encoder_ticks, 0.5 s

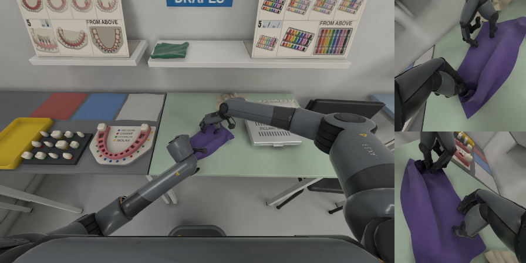R joints 63 43 -79 78 102 -39 -41, 611 -67 800, 0 -1 -100, 25 97 -1, 40, tips 17 18 123, 26 75 125, 6 75 125, -13 40 67. L joints 9 21 -49 109 -12 -80 63, 489 55 803, 0 -1 -100, -99 -12 0, 0, tips 16 -42 124, 24 -51 125, 6 -47 125, -14 -43 56. Torso joints 673. Base. Head 0 52. Camera 125 0 1421, 61 0 -79, 0 -100 0
2763,2536,1144,2939,3212,1604,1577,40,17,18,123,26,75,125,6,75,125,-13,40,67,2155,2285,1487,3285,1916,1139,2765,0,16,-42,124,24,-51,125,6,-47,125,-14,-43,56,673,0,0,2048,2049,2640

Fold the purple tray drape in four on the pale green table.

2758,2525,1150,2923,3217,1597,1559,39,17,18,124,26,74,125,6,75,125,-13,40,67,2155,2285,1487,3284,1916,1140,2765,0,18,-59,117,23,-41,121,6,-39,121,-13,-42,57,673,0,0,2048,2049,2640
